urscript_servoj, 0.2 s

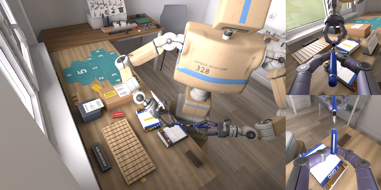R joints 34 56 -38 109 -56 16 127, 366 -161 152, 12 86 -50, 99 -7 11, 6, tips 0 -11 145, 0 11 146. L joints 48 32 -64 97 -34 18 128, 371 -33 184, -1 -98 -20, -99 3 -12, 5, tips 0 11 146, 0 -11 146. Torso joints 429. Base. Camera 926 -235 914, -68 -13 -72, -25 96 7
servoj([0.5928, 0.9740, -0.6632, 1.9009, -0.9726, 0.2830, 2.2135]) # right
rq_move(242) # right
set_thumb([0.000, -0.011, 0.145]) # right
set_index([0.000, 0.011, 0.146]) # right
servoj([0.8310, 0.5512, -1.1121, 1.6910, -0.5938, 0.3119, 2.2298]) # left
rq_move(245) # left
set_thumb([0.000, 0.011, 0.146]) # left
set_index([0.000, -0.011, 0.146]) # left
set_torso([0.429])
set_base([0.000, 0.000, 0.0000])

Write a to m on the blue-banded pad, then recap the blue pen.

rq_move(255) # right
set_thumb([0.000, 0.015, 0.130]) # right
set_index([0.000, -0.027, 0.120]) # right
servoj([0.8256, 0.5402, -1.1142, 1.6790, -0.5872, 0.3162, 2.2219]) # left
rq_move(255) # left
set_thumb([0.000, -0.017, 0.129]) # left
set_index([0.000, 0.028, 0.120]) # left
set_base([0.000, 0.000, -0.0002])
